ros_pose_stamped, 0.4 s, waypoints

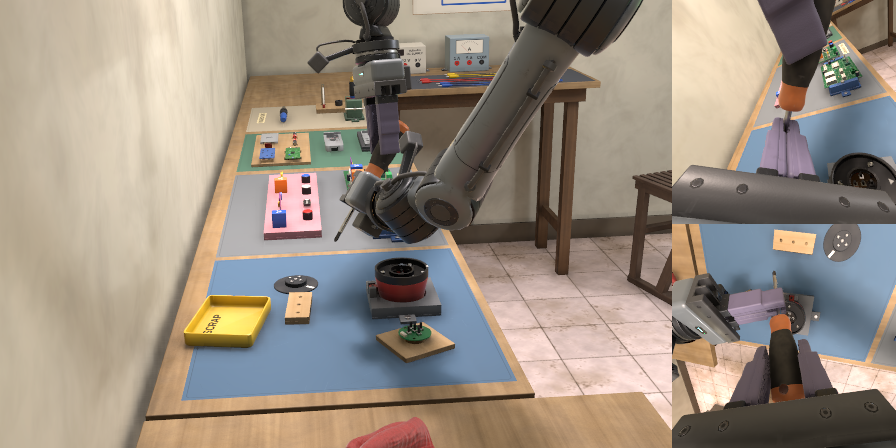R 365 -8 244, -5 22 -97, 23 -95 -23, 34. L 408 21 173, 23 -95 -23, -81 -5 -59, 5. Base. Camera 506 1176 544, -5 -94 -33, -100 7 -4
right_pose: {position: {x: 0.3652, y: -0.0084, z: 0.2440}, orientation: {x: -0.987, y: -0.117, z: 0.011, w: 0.113}}
right_gripper: {position: 0.0337}
left_pose: {position: {x: 0.4082, y: 0.0210, z: 0.1725}, orientation: {x: 0.429, y: -0.656, z: 0.585, w: 0.209}}
left_gripper: {position: 0.0046}
base: {forward: 0.0000, left: 0.0000, turn_left: 0.000}

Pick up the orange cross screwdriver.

right_pose: {position: {x: 0.3655, y: -0.0085, z: 0.2444}, orientation: {x: -0.987, y: -0.117, z: 0.013, w: 0.113}}
right_gripper: {position: 0.0457}
left_pose: {position: {x: 0.4072, y: 0.0201, z: 0.1717}, orientation: {x: 0.437, y: -0.651, z: 0.583, w: 0.213}}
left_gripper: {position: 0.0000}
